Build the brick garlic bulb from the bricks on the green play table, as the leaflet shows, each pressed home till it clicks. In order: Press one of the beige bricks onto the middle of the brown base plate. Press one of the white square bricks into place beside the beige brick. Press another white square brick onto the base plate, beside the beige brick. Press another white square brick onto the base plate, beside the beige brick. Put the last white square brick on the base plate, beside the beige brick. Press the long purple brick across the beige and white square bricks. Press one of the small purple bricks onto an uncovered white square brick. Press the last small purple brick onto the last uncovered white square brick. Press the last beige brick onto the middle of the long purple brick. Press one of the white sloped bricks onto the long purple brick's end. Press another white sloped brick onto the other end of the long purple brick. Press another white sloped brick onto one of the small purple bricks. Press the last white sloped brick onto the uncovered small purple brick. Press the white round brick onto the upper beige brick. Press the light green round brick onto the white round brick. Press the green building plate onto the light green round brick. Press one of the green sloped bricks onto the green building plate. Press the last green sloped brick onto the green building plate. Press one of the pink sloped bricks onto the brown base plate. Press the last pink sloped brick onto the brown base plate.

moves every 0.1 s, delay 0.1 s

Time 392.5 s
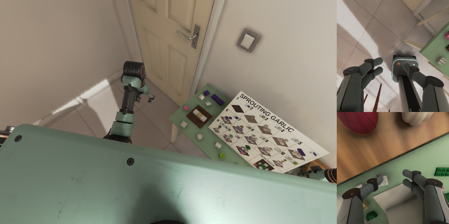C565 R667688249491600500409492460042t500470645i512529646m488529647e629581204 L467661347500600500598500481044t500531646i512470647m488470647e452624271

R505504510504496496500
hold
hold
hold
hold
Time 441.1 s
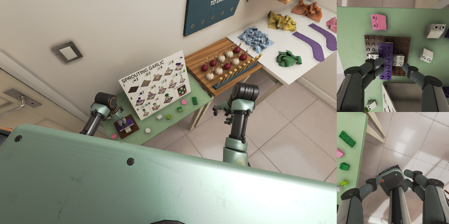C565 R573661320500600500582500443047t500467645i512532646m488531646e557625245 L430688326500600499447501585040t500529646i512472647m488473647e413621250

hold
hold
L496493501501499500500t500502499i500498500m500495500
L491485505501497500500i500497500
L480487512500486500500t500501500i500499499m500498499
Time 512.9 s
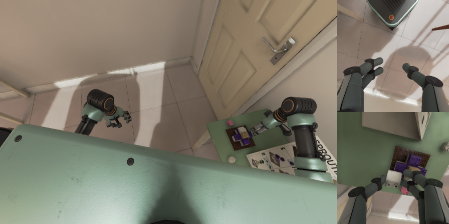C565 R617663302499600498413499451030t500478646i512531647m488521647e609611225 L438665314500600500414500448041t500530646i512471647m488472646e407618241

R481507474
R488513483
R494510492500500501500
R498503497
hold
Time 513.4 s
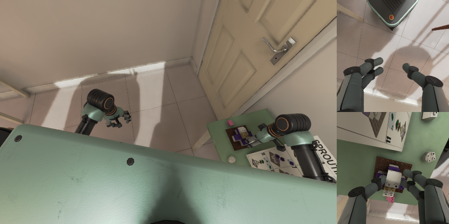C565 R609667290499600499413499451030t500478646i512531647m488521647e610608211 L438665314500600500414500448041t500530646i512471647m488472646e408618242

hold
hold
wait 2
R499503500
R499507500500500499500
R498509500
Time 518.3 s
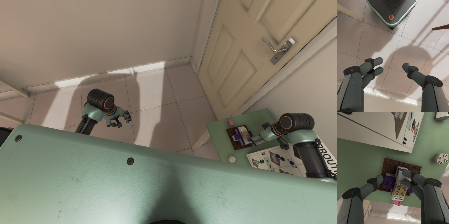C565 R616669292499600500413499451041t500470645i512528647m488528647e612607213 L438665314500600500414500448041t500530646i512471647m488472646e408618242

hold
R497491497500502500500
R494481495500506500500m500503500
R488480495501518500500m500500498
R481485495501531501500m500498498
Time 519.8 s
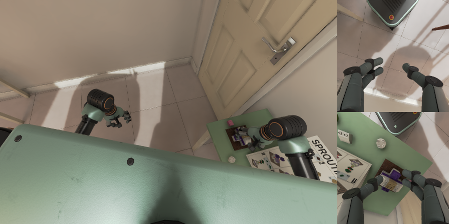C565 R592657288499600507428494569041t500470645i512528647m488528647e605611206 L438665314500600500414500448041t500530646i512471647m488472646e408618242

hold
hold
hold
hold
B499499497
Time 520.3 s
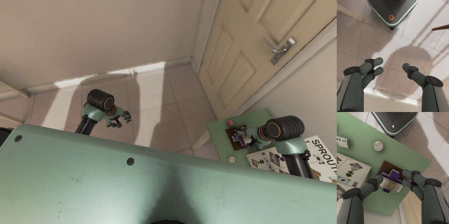C565 R591656288499600507430494571041t500470645i512528647m488528647e603612206 L438665314500600500414500448041t500530646i512471647m488472646e408618242

B497496489
B494491477
B490487465
R502500497 B487483453
B484479444
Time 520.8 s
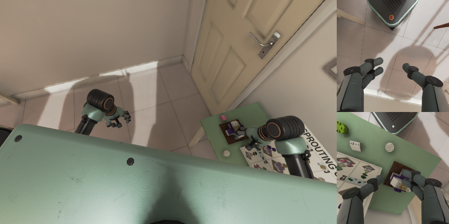C565 R592656287499600507430494571041t500470645i512528647m488528647e603612208 L438665314500600500414500448041t500530646i512471647m488472646e407618240

B482476436
B480475430
B478474425
B477472423
B478472423
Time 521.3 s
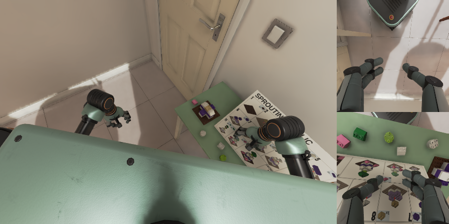C565 R591656287499600507430494571041t500470645i512528647m488528647e602612209 L438665314500600500414500448041t500530646i512471647m488472646e406618240

B478473423
B479475428
B481477435
B484479441
B486482450
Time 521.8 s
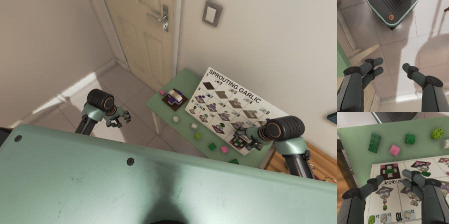C565 R591656288499600508430494571041t500470645i512528647m488528647e602612209 L438665314500600500414500448041t500530646i512471647m488472646e406618241

B489485460
B493490474
B497495486
hold
hold
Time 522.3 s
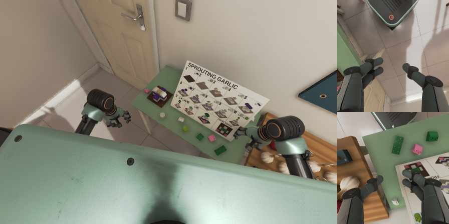C564 R591656288499600508430494571041t500470645i512528647m488528647e602612207 L438665314500600500414500448041t500530646i512471647m488472646e407618242

hold
hold
hold
R512497501500502501500t500499500i500502500m500502500
R524495503500504502500
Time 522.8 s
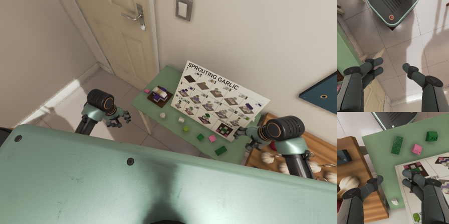C565 R592656288499600508430494572041t500470645i512528647m488528647e603612206 L438665314500600500414500448041t500530646i512471647m488472646e408618242

R536494506500507503500
R542494509500509504500t500499500
R547496516500512504500
R548501523500517505500
R545508529499522505500
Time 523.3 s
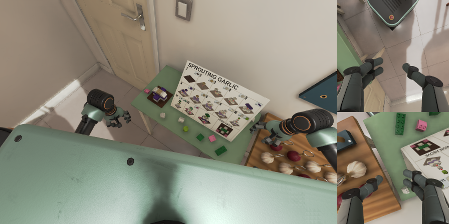C565 R613654294494600507445491583044t500469645i512530647m488530647e625591210 L438665314500600500414500448041t500530646i512471647m488472646e407618242

R540515533498525505500
R533521535496530505500
R527524534495535505500
R517524533495538503500
R508522530495538501500
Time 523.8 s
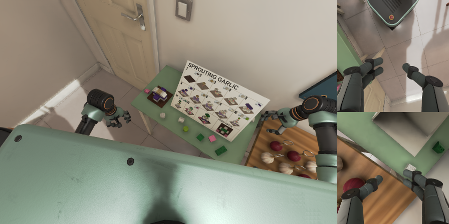C565 R632664311487599506497493600044t500469645i512530647m488530647e617604230 L438665314500600500414500448041t500530646i512471647m488472646e407618241

R499520527494538499500
R493518525494538497500
R490516522495536496500
R490513518496531496500
R493508511498520498500
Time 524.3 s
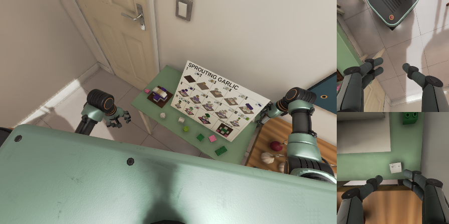C565 R631675325492600503561502579044t500469645i512530647m488530647e605610249 L438665314500600500414500448041t500530646i512471647m488472646e407618241

hold
hold
hold
hold
hold
hold
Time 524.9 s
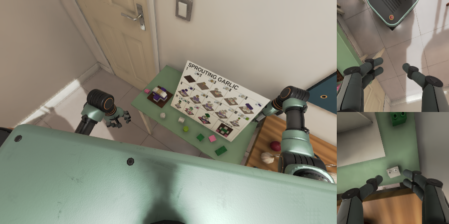C565 R630676327494600503570502572044t500469645i512530647m488530647e602611253 L438665314500600500414500448041t500530646i512471647m488472646e407618241

hold
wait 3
R500508499
R500517499
R500518499
R500514499
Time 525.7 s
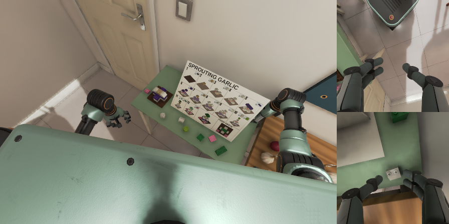C565 R630681327493600503570502572044t500469645i512530647m488530647e602611253 L438665314500600500414500448041t500530646i512471647m488472646e407618241

R500509498
R500505499
hold
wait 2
Rt500510500i500489500
hold
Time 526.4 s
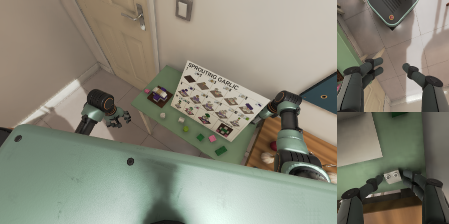C565 R631685327494600503570502572044t500469645i512530647m488530647e600611255 L438665314500600500414500448041t500530646i512471647m488472646e407618241

Ri500491500
hold
Rt500504500i500496499
Rt500506500i500494499
Rt500507500i500491498
Rt500508499i500489497
Rt500508498i500487496
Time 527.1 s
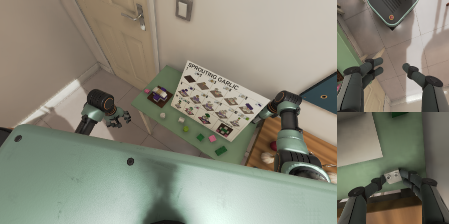C565 R631685327494600503570502572030t500479647i512522647m488530647e601611255 L438665314500600500414500448041t500530646i512471647m488472646e407618241

Rt500508497i500486495
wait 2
R500491499
R500481498
R501474497500498499500
R502471493500495500500
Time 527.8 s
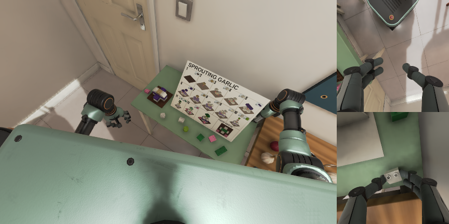C565 R631680327494600503569502572030t500479646i512521647m488530647e601611253 L438665314500600500414500448041t500530646i512471647m488472646e407618241

R504467487502487502500
R507468479503479503500
R508476472504476504500
R507484467505475504500
R497485463505470501500
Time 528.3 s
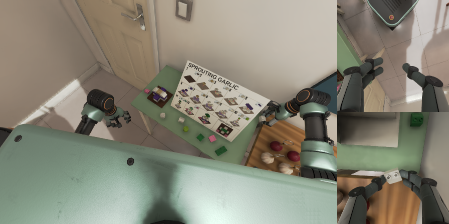C565 R634665317489599506544500590030t500479646i512521647m488530647e611608241 L438665314500600500414500448041t500530646i512471647m488472646e407618241

R484482460506465498500
R472481461506464496500
R463482463505465495500
R456485466504466495500
R452488471503469495500
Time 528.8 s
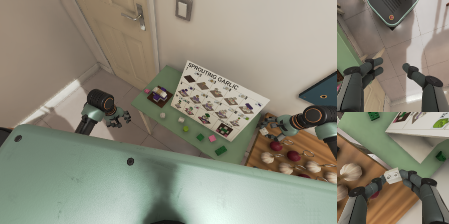C565 R621657297491599509481490598030t500479646i512521647m488530647e625594215 L438665314500600500414500448041t500530646i512471647m488472646e407618242

R452493481502473495500
R453498491501476495500
R459502501500481495500
R464504506500485496500
R469505508500488497500
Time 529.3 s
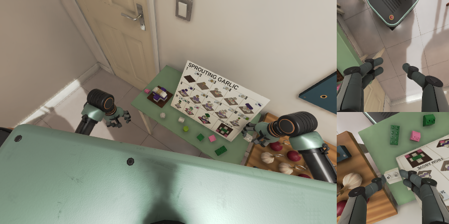C565 R598655292497600509440491580030t500479646i512521647m488530647e615603208 L438665314500600500414500448041t500530646i512471647m488472646e408618242

R475504507499490498500
R486502504
R495501501500499499500
R500500499
R501499499500500500500
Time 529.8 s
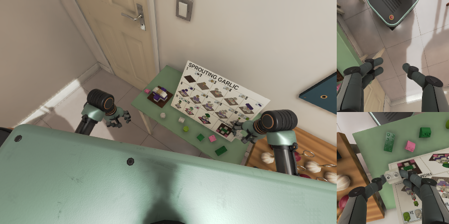C565 R589657294499600508431494572030t500479646i512521647m488530647e593619213 L438665314500600500414500448041t500530646i512471647m488472646e408618241

R500499499
hold
hold
hold
hold
R500497499 L500497499
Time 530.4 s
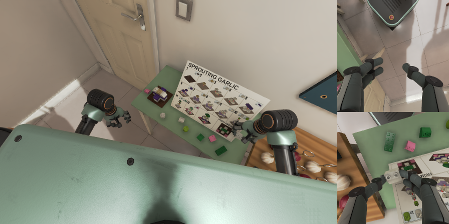C565 R589657294498600508431494572030t500479646i512521647m488530647e593619213 L438665314500600500414500448041t500530646i512471647m488472646e408618241

R500491499e500491500 L500490499e500491500
R500483499e499483500 L500483499e501483500
R500481499e499480500 L500481499e501480499
R500486499e499486500 L500486499e501486500
R500492499e499493500 Le500493500
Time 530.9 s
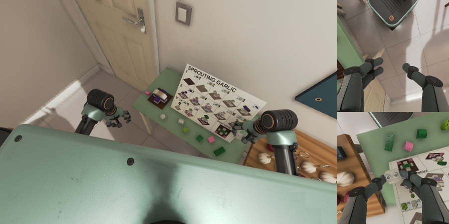C565 R589657294499600508431494572030t500479646i512521647m488530647e593620213 L438665314500600500414500448041t500530646i512471647m488472646e408619241

hold
hold
hold
hold
B500502500
B501509499
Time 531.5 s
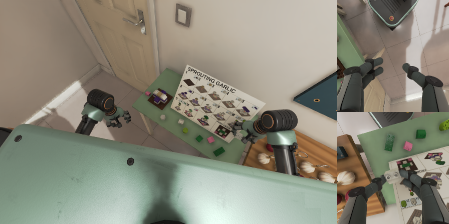C565 R589657294499600507431494572030t500479646i512521647m488530647e593619213 L438665314500600500414500448041t500530646i512471647m488472646e408618241

L499499499 B502518497
B503527496
B504536496
B505545495
B505552493
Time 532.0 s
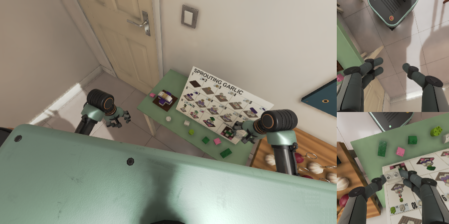C565 R589657294498600508431493572030t500479646i512521647m488530647e595619213 L437665314500600500414500448041t500530646i512471647m488472646e409618241

B506558492
B507562492
B507566491
B507569491
B508570491
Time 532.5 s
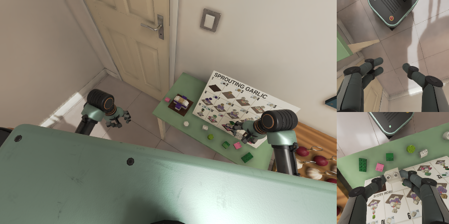C565 R589657294498600508431493572030t500479646i512521647m488530647e596619213 L438665314500600500414500448041t500530646i512471647m488472646e411618240

B508570491
B507567491
B507565492
B507562492
B506557492
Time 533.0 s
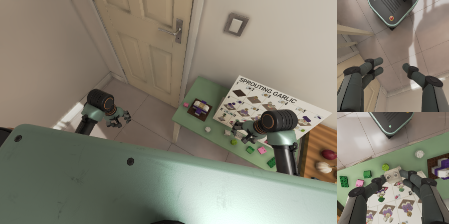C565 R589657294499600508431494572030t500479646i512521647m488530647e597619212 L438665314500600500414500448041t500530646i512471647m488472646e411618240

B505550493
B505543495
B504535496
B502526497
B501516498
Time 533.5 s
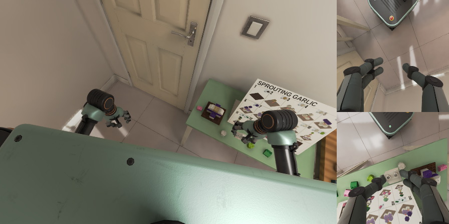C565 R590657294499600507431494572030t500479646i512521647m488530647e596619212 L439665314500600500414500448041t500530646i512471647m488472646e410618241

B501507499
hold
hold
hold
hold
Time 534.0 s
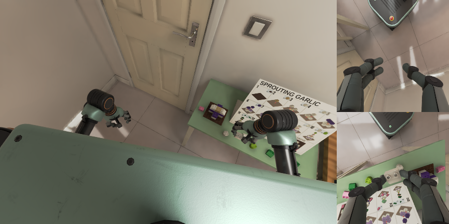C565 R589657294498600508431493572030t500479646i512521647m488530647e593619213 L438665314500600500414500448041t500530646i512471647m488472646e407618241

hold
R498502511
R498506524499500500500
R498510538498500500500
R497512546497500500500
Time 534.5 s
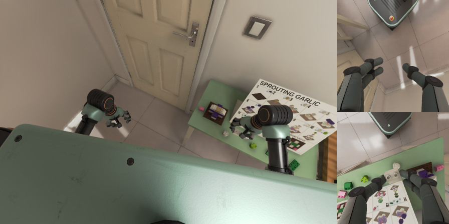C565 R589659301498600507431494572030t500479646i512521647m488530647e588622219 L438665314500600500414500448041t500530646i512471647m488472646e408618242

R495514554496501501500
R494514558496501501500
R495514557496500501500
R496513554496500500500
R496512549497500500500
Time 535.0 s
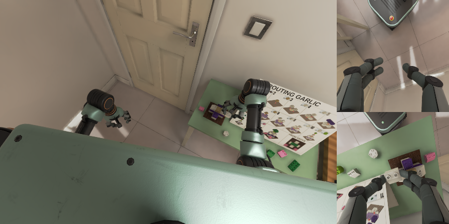C565 R586667330496600498432499573030t500479646i512521647m488530647e574623251 L438665314500600500414500448041t500530646i512471647m488472646e408618241

R497512543499500500500
R498513534500501500500
R499512523500501500500
R500507512
hold
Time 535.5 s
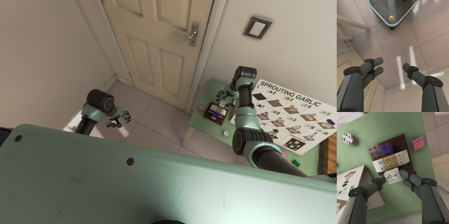C565 R585674349495600494432501573030t500479646i512521647m488530647e572612273 L438665314500600500414500448041t500530646i512471647m488472646e408618241

hold
hold
hold
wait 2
R501499499
hold
